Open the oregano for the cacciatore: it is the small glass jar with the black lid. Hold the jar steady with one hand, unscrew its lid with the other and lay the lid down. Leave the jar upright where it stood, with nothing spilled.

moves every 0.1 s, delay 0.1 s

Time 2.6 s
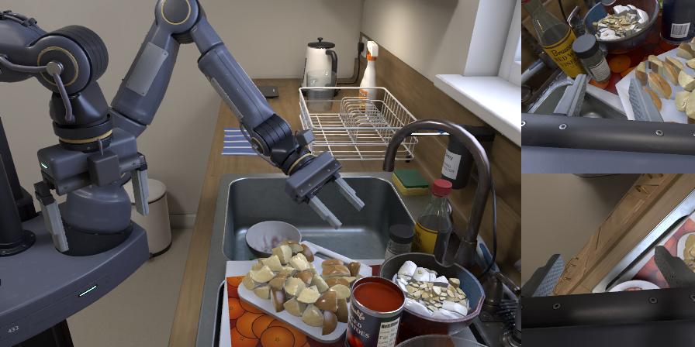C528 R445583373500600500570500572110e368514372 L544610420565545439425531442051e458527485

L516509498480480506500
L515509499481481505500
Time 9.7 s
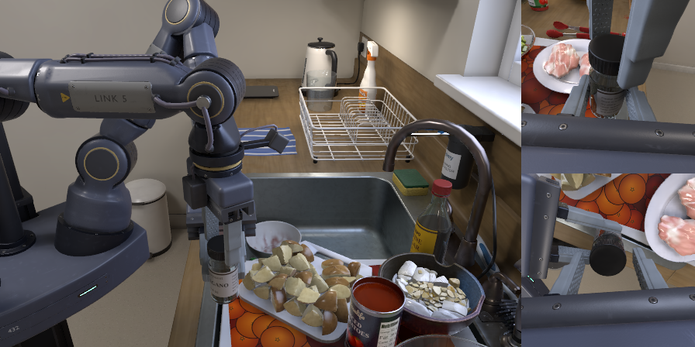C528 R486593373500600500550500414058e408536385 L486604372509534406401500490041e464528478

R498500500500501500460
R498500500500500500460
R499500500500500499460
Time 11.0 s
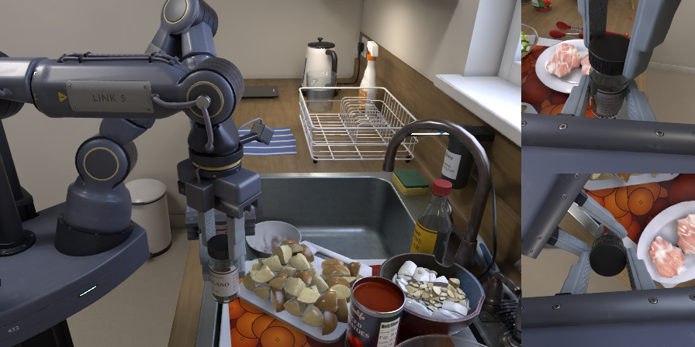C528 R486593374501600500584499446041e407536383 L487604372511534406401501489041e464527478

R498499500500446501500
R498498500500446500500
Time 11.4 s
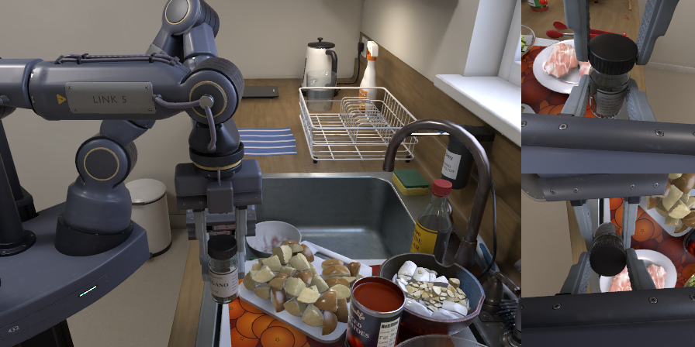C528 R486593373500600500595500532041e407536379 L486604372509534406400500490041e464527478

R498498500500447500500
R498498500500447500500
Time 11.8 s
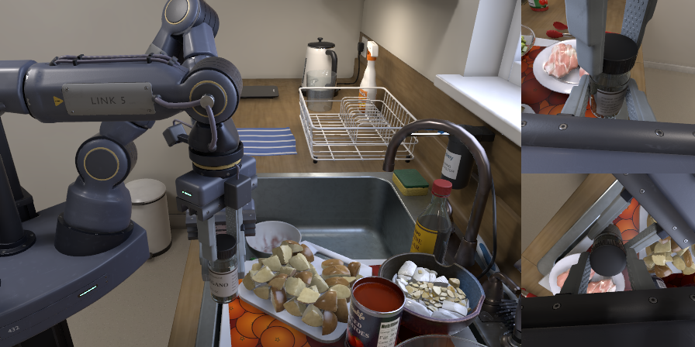C528 R486593373501600500544500590041e407536375 L486604372509534406400500490041e464527478

R498498500500447500500
R497497500500447500500
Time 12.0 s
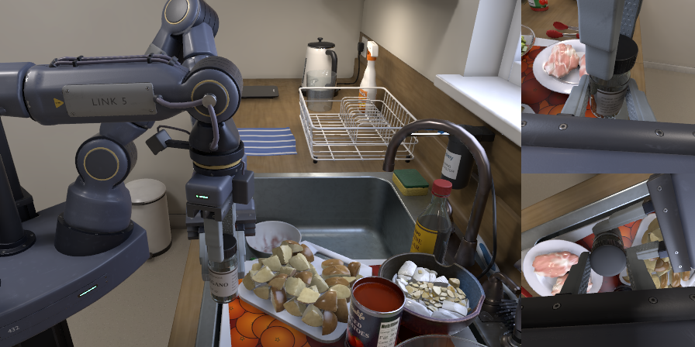C528 R486593373500600500507500600041e407536373 L486604372509534406401500490041e464527478

R497497500500447501500
R498497500500446501500
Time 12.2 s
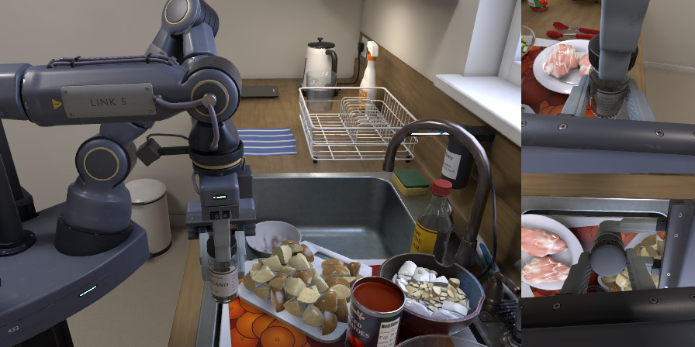C528 R486592373501600500478500598041e407536372 L486604372509534406400500490041e464527478

R498497500500448500500
R498497500500446500500
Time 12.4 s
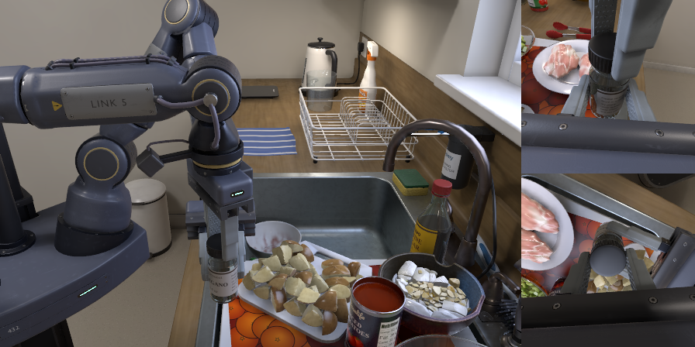C528 R486592374500600500443500582041e407537371 L486604372509534406401500490041e464527478

R498497500499446500500
R498497500499447500500
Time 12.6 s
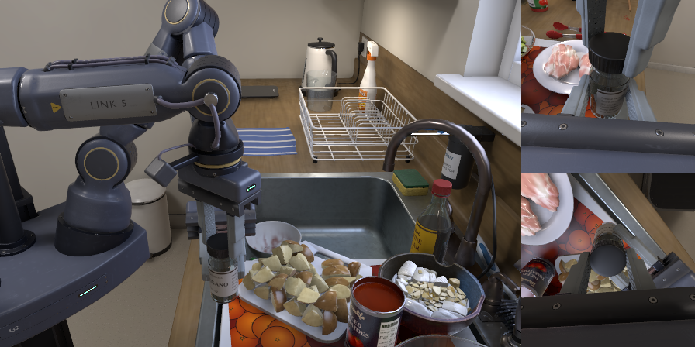C528 R486592374501600500410501545041e407538368 L486604372509534406401500490041e464527478

R498497500500447501500
R498497499500446501500
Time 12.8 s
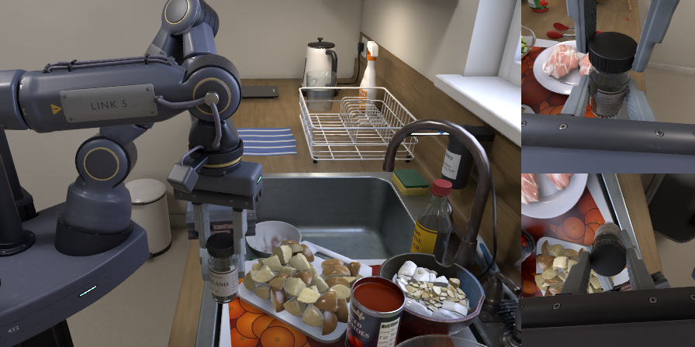C528 R486592374501600500402501518041e407538368 L486604372509533406401500490041e464527478

R498497499500447500500
R498497500500447500500
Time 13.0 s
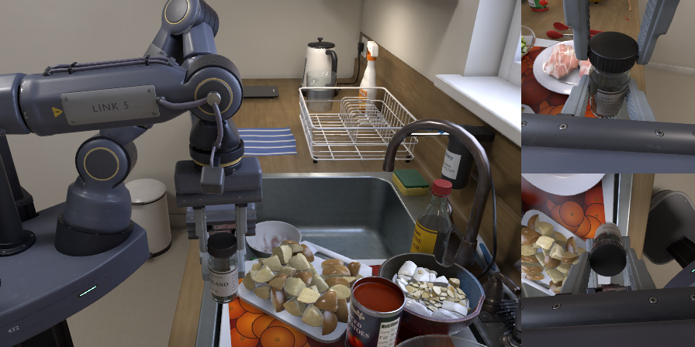C528 R486592374500600500402500479041e408539366 L486604372509533406401500490041e464527478

R498497500499449500500
R498498500500454500500
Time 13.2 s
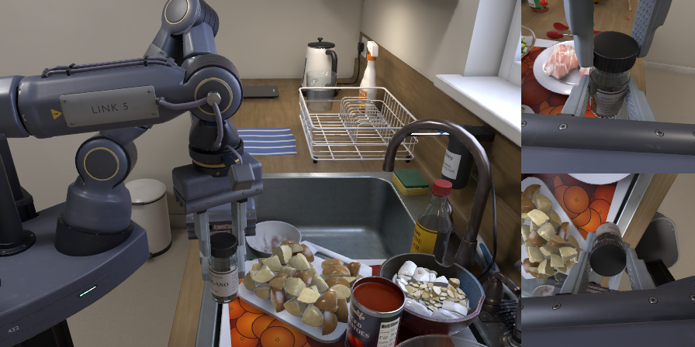C528 R486591373500600500423500436041e408540364 L486604372510534406401500490041e464528478

R498500500500463500500
R498500500500479500500
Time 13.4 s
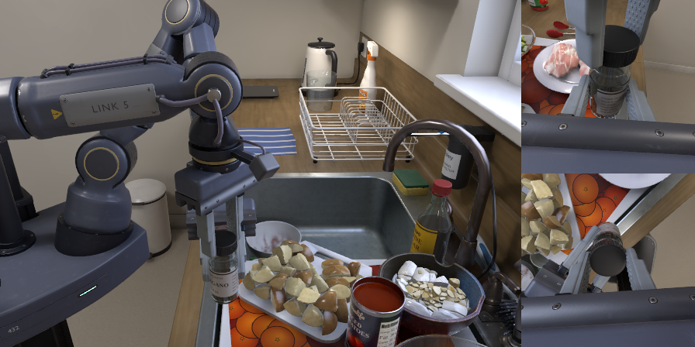C528 R486591373500600500442500419041e408540364 L486604372510534406401500490041e464528478

hold
hold
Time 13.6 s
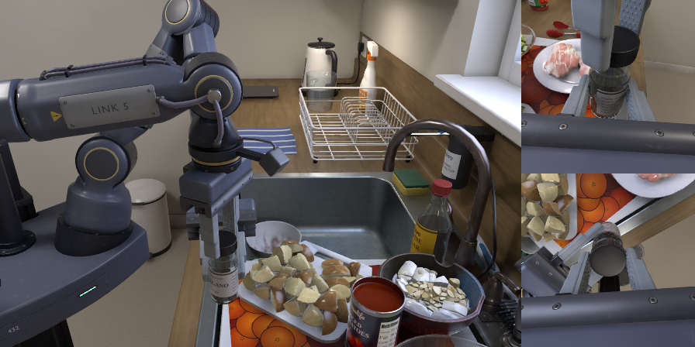C528 R486591373500600500457500410041e408540363 L486604372509534406401500490041e464528478

R498497500
R498494500
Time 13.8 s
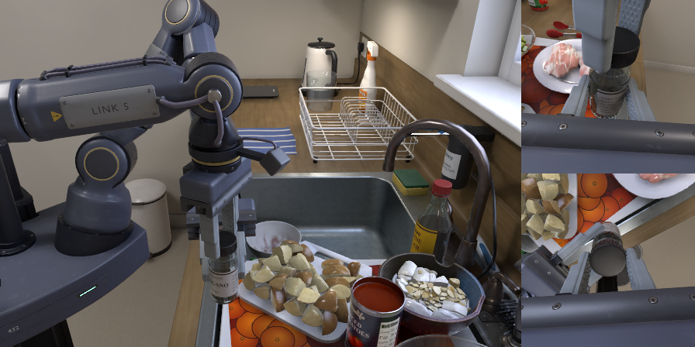C528 R486591373500600500458500409041e408540363 L486604372509534406401500490041e464528478

R499490500 L502498502500499500500
R499488501 L508498505500497500500
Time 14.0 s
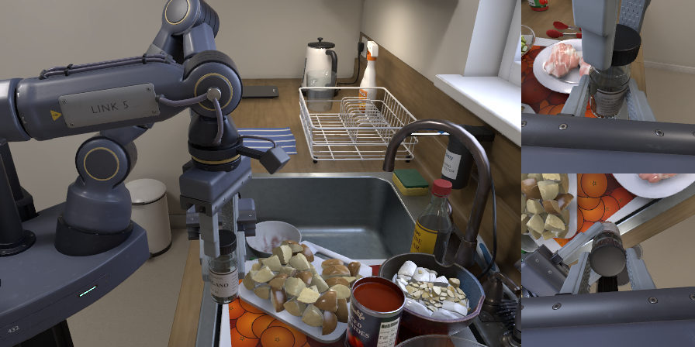C528 R486590373500600500458500409041e408540363 L486604372509534406401500490041e464528478

R498489501 L518497511500493500500
R498492500 L528496517500489500500e493498506
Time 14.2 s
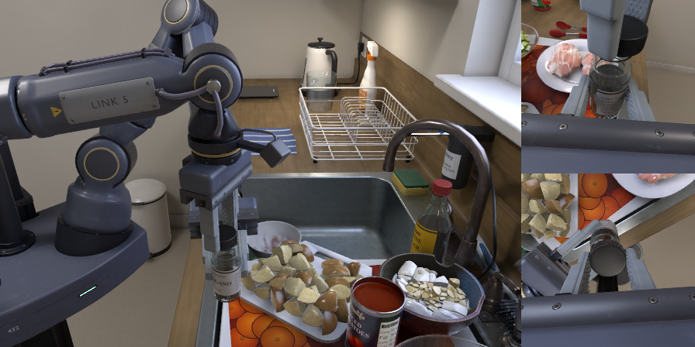C528 R486587374500600500458500409041e409540365 L489604373512534407401500487041e463527479

R498495500 L538494522500485499500
R499499500 L544494525500484499500
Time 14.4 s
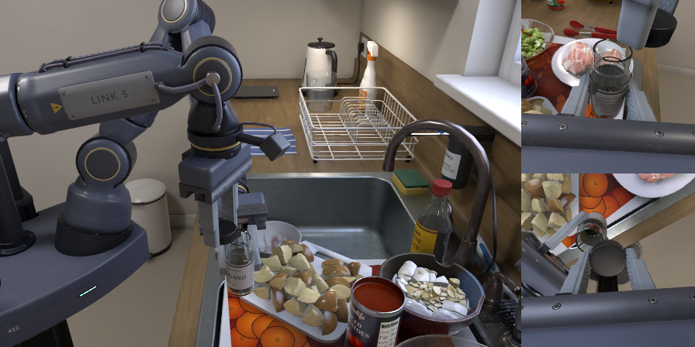C528 R486586374500600500458500409041e409540365 L494603376518534408402500480041e462526479

R500504499 L547493527500483500500
R502509499500502500500 L549494529499482500500
